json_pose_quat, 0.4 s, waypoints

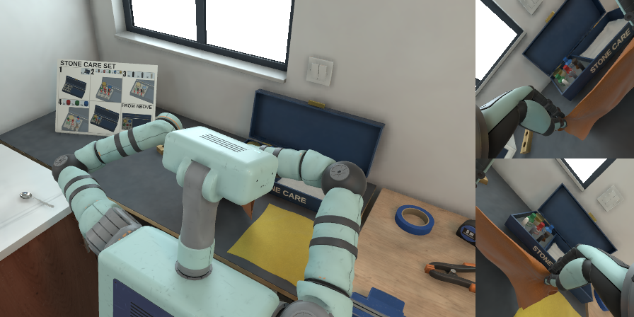R 496 128 141, 10 0 -100, 100 0 10, 0, tips 13 33 105, 18 43 106, 4 40 106. L 496 330 141, 9 0 -100, -100 0 -9, 0, tips 14 -30 105, 18 -41 105, 4 -38 104. Base. Camera -281 -297 849, 70 42 -57, 54 -84 3
{"right": {"position": [0.496, 0.128, 0.141], "rotation": [0.036, 0.706, 0.706, 0.033], "gripper": 0.000, "thumb": [0.013, 0.033, 0.105], "index": [0.018, 0.043, 0.106], "middle": [0.004, 0.040, 0.106]}, "left": {"position": [0.496, 0.330, 0.141], "rotation": [0.033, -0.708, 0.705, -0.030], "gripper": 0.000, "thumb": [0.014, -0.030, 0.105], "index": [0.018, -0.041, 0.105], "middle": [0.004, -0.038, 0.104]}, "base": [0.000, 0.000, 0.000]}

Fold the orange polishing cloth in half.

{"right": {"position": [0.500, 0.120, 0.154], "rotation": [0.037, 0.706, 0.707, 0.033], "thumb": [0.018, 0.072, 0.080], "index": [0.015, 0.017, 0.090], "middle": [0.004, 0.027, 0.097]}, "left": {"position": [0.498, 0.321, 0.155], "rotation": [0.031, -0.708, 0.704, -0.032], "thumb": [0.019, -0.069, 0.081], "index": [0.014, -0.015, 0.089], "middle": [0.005, -0.028, 0.097]}}
